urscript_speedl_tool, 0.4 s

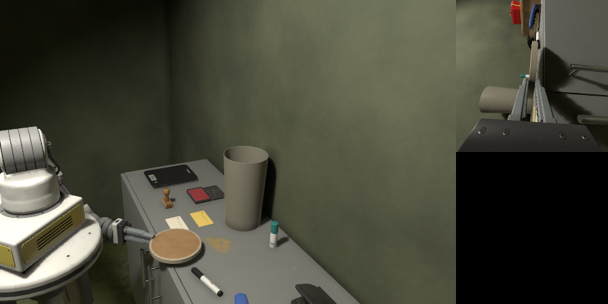R -237 754 1027, 95 1 -30, -1 100 0, 13. Camera 783, 1 38 92, 100 -3 0

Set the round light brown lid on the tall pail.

speedl(in_tool([-0.068, -0.234, 0.040, 0.01, 0.00, 0.01]), a=5)
rq_move(255)
